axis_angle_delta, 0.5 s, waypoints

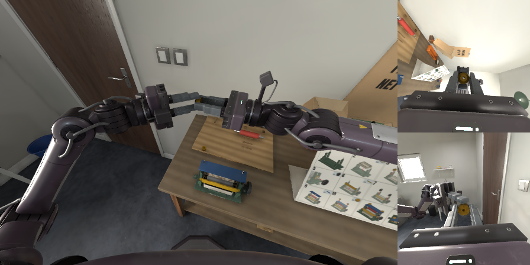R 451 -8 1239, 33 95 0, 95 -33 0, 26. L 456 9 1239, 32 -95 0, 0 0 100, 26. Base. Camera 135 -1 1451, 69 0 -72, 0 -100 0

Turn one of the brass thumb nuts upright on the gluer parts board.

right position: -0.1 0.0 0.0; rotation: 0.08 -0.73 0.67 0.2; gripper: 1.6
left position: 0.0 0.0 0.0; rotation: -0.16 -0.47 0.87 0.1; gripper: 4.1
base: 0.0 0.0 0.0
